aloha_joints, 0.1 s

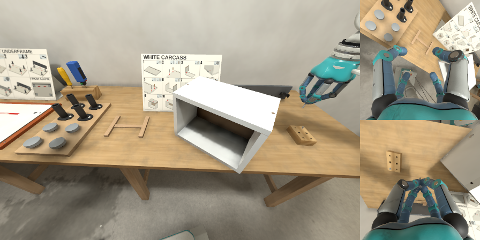R joints 42 90 -67 102 88 -63 -12, 370 -513 216, 1 -1 -100, 82 57 0, 0, tips 0 -6 122, 7 0 122, 0 7 122, -6 0 122. L joints 91 86 -95 127 -109 44 48, 468 278 386, 52 -24 -82, 75 -33 57, 70, tips 0 41 123, 42 0 123, 0 -42 123, -41 0 123. Torso joints 627. Base. Head -15 42. Camera 156 -22 429, 72 -19 -67, -26 -97 0
[1.588, 1.494, -1.659, 2.218, -1.907, 0.775, 0.833, 0.55, 0.000, 0.041, 0.123, 0.042, 0.000, 0.123, 0.000, -0.042, 0.123, -0.041, 0.000, 0.123, 0.737, 1.577, -1.168, 1.782, 1.537, -1.091, -0.212, 0.00, 0.000, -0.006, 0.122, 0.007, 0.000, 0.122, 0.000, 0.007, 0.122, -0.006, 0.000, 0.122, 0.627, 0.000, 0.000, 0.000, -0.261, 0.733]

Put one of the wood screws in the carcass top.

[1.588, 1.495, -1.659, 2.219, -1.907, 0.775, 0.834, 0.56, 0.000, 0.041, 0.123, 0.042, 0.000, 0.123, 0.000, -0.042, 0.123, -0.042, 0.000, 0.123, 0.782, 1.612, -1.135, 1.949, 1.526, -1.156, -0.142, 0.00, 0.000, 0.000, 0.118, -0.002, 0.000, 0.116, 0.000, -0.003, 0.117, 0.004, 0.000, 0.116, 0.627, 0.000, 0.000, 0.000, -0.259, 0.733]
